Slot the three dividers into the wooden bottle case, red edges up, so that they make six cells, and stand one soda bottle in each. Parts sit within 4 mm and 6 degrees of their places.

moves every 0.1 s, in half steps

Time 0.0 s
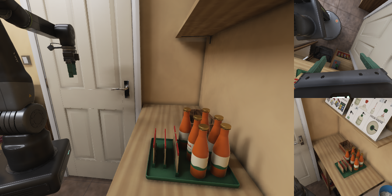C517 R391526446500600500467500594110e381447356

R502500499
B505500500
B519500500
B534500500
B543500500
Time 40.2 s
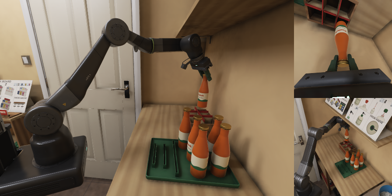C517 R587532441554582519467500594030e466476403

R501504512
hold
hold
R498496497
hold
hold
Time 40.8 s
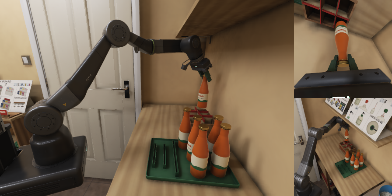C517 R587533442554582519467500594030e466477404

R498500497
R496504495
R496510495501500502500
R498514497
R498522497
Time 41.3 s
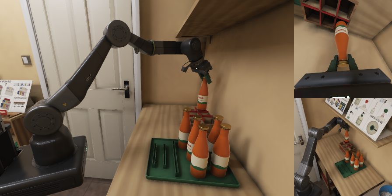C517 R587536441554582520467499594030e467477404

R496526498
R496538498
R497554500
R497564500
R496564498
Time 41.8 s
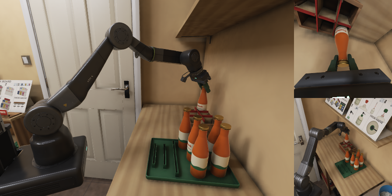C517 R587551441554582520467499594030e469479405

R496556498
R496546498
R496532498
R496520498
R497506500
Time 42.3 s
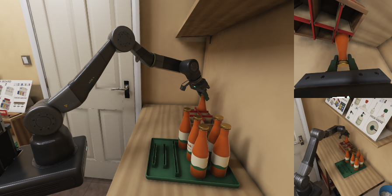C517 R587561441554582520467499594030e471482406

hold
hold
R499502498501500502518
hold
hold
R497502500500500500500
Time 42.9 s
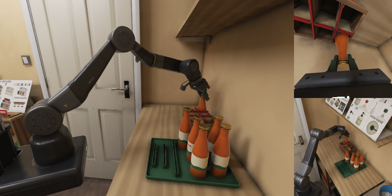C517 R587561441554582520467499594031e471482406

hold
hold
R499492498
R499480498
R496458495
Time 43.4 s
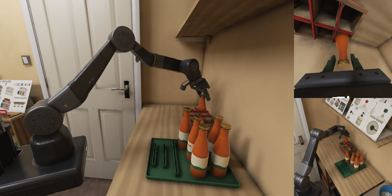C517 R587561441554582520467499594048e471482406

R491434492500504500500
R482432479500506500500
R472448461500508500500
R458468439500508500500
R445482421500510500500
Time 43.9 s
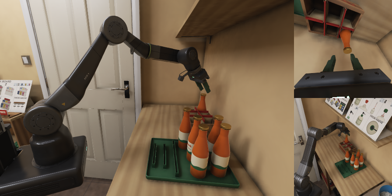C517 R582546433555582517472499596048e463473401

R437492410500510500500
R433496408500510500500
R433496408498512501500
R433498408498512501500
R434500407499512498500
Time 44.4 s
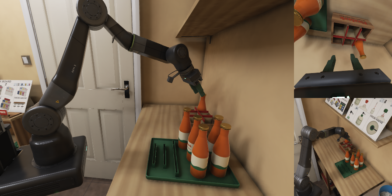C517 R565545409556582511482499598048e448460389

R434500407499512498500
R436502413498510501500
R441508419498510501500
R454512437500508500500
R469514461500506500500
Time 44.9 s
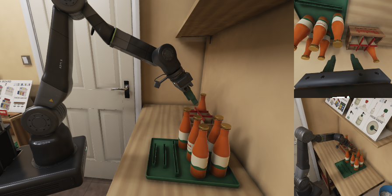C517 R550547387558582506491499600048e436453380

R484512482
hold
R499500498
hold
hold
R497504500
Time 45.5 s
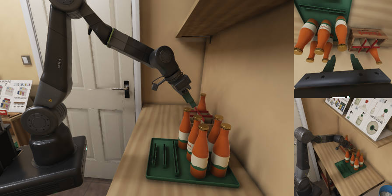C517 R548549385557582505492500600048e435453379

R497514500
R499528498
R500536500
R497542500
R497542500
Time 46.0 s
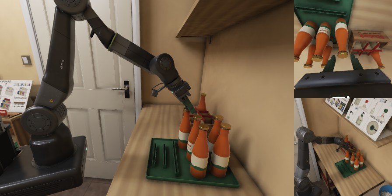C517 R548556385557582505492500600048e439455380

R497530500
R497518500
R497508500
hold
hold
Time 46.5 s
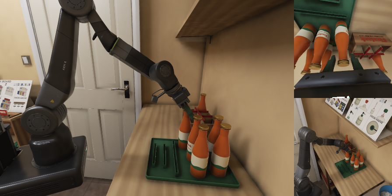C517 R548562385557582505492500600048e442456381

R498498501500502500460
R498498501500502500460
R497500500500500500460
hold
hold
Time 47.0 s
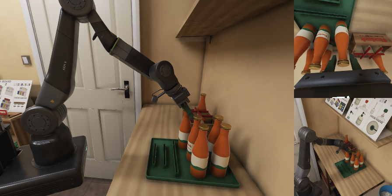C517 R548562385557582504493500600042e442456381

R498498501500500500469
hold
hold
R497498500
hold
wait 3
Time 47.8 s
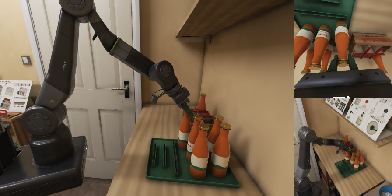C517 R548562385557582504492500600030e442456381

R497486500
R498470501
R500440503500498500500
R499416506499494498500
R505400521500490497500
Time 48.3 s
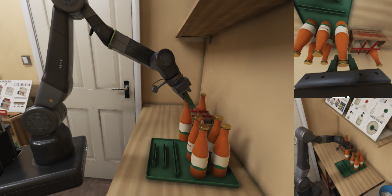C517 R548549386557582506490500599030e436454380

R513400538500486497500
R524412559502484499500
R531430579500486500500
R536452593499486498500
R538470599500486497500
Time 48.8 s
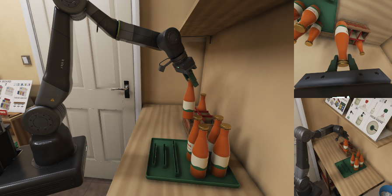C517 R556531405555582513477500597030e435453383

R540482602502486499500
R540488602502486499500
R540492602500484497500
R537494602500484497500
R534500594500486500500
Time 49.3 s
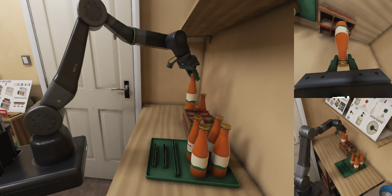C517 R566529430554582520465500594030e447460394

R531506579500490500500
R519510553502492499500
R508510528
R502506509500498500500
hold
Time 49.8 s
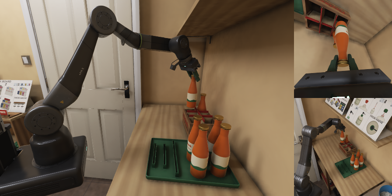C517 R571533443552582523459500591030e454466400

hold
hold
hold
R499500498
R499504498498500501500
R499512498
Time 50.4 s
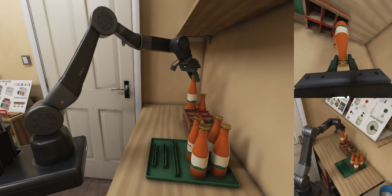C517 R571534443552582523459500591030e455467401

R498516501
R497522500
R496526498
R498540497
R498554497498498501500
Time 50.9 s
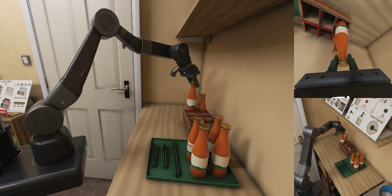C517 R572542443552582523459500591030e456468402

R499564498
R497564500
R496554498
R496542498
R496530498
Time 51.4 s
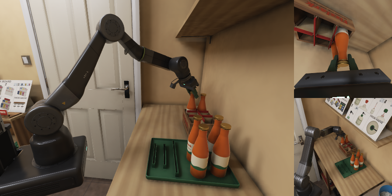C517 R572558443551583523458501591030e460472404

R496520498
R496506498
hold
hold
R499500498
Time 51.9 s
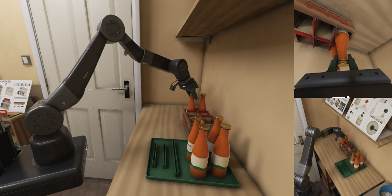C517 R572561443552582523458501591030e461472404

R499502498501502502518
hold
R497502500500500500500
hold
R497496500
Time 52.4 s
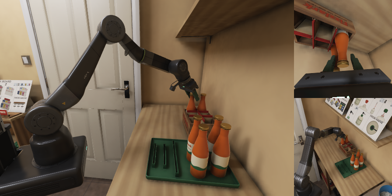C517 R572561443551583523459500591048e461473404

R499486498
R499472498
R498448494500504500500
R499430486500508500500
R498436464500510500500
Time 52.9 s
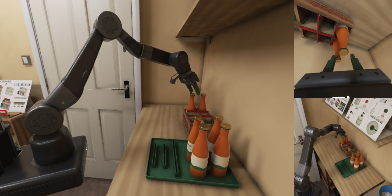C517 R572550441552583521462500593048e458470403

R499458441500512500500
R500476418500512500500
R498488400500514500500
R498494390502516499500
R497496388500516497500
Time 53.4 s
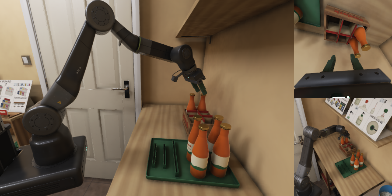C517 R572545417555582515474500597048e455465393

R497496388499516498500
R497496388500516500500
R499498387500516500500
R499498387500516500500
R498498390500518500500
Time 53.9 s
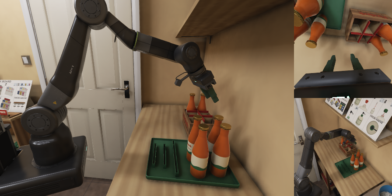C517 R572545387557582507489499599048e453461383

R497502391499518498500
R497508398499516498500
R498510412500512500500
R498512440500508500500
R498512467500506500500
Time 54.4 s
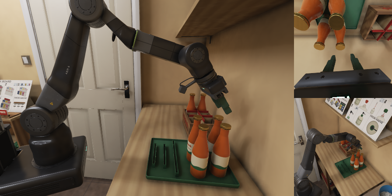C517 R572548365558582501500499600048e454461375

R496508488
hold
hold
R498498501
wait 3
R497498502
hold
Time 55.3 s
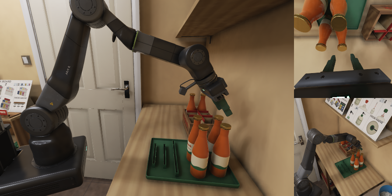C517 R572549364557582500501499600048e455462374

R498498501
hold
hold
R497504500
R497514500
R497528500497502500500
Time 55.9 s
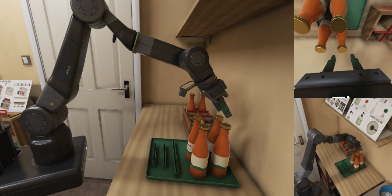C517 R572551364558582500501499600048e455462374

R497536500
R497542502
R496542501
R497530500
R497518500
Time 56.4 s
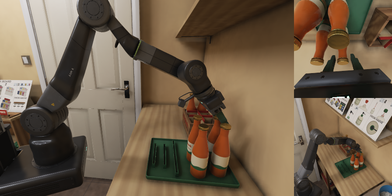C517 R572560364558582499502501600048e459465375

hold
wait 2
R498498501500500500460
R498500501500500500460
R498500501500500500460
hold
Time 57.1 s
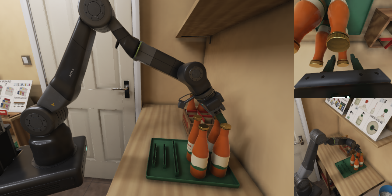C517 R572562364557582499502501600048e460465375

hold
R497498500500500500470
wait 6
R497498500
hold
hold
